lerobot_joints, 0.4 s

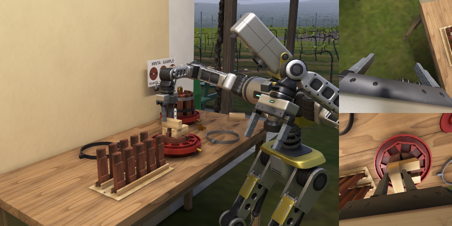R joints 116 67 -108 108 -78 93 -78, 406 -317 167, 0 0 -100, -88 -48 0, 37. L joints 80 75 -44 110 -94 103 -149, 429 379 285, 44 0 -90, 0 -100 0, 110. Torso joints 351. Base. Camera 1029 1068 598, -40 -88 -26, -91 42 -1
{"right_j1.pos": 116.3, "right_j2.pos": 66.8, "right_j3.pos": -108.1, "right_j4.pos": 108.3, "right_j5.pos": -78.4, "right_j6.pos": 92.6, "right_j7.pos": -78.2, "right_grip.pos": 34, "left_j1.pos": 80.3, "left_j2.pos": 75.4, "left_j3.pos": -44.0, "left_j4.pos": 110.3, "left_j5.pos": -94.3, "left_j6.pos": 103.2, "left_j7.pos": -148.9, "left_grip.pos": 100, "t1.pos": 350.6, "forward.pos": 0.0, "left.pos": 0.0, "turn_left.pos": 0.0}

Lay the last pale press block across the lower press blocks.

{"right_j1.pos": 120.1, "right_j2.pos": 72.5, "right_j3.pos": -106.4, "right_j4.pos": 108.7, "right_j5.pos": -79.4, "right_j6.pos": 99.4, "right_j7.pos": -71.0, "right_grip.pos": 45, "left_j1.pos": 80.4, "left_j2.pos": 75.3, "left_j3.pos": -44.0, "left_j4.pos": 110.3, "left_j5.pos": -94.3, "left_j6.pos": 103.3, "left_j7.pos": -148.8, "left_grip.pos": 100, "t1.pos": 350.5, "forward.pos": 0.0, "left.pos": 0.0, "turn_left.pos": 0.0}
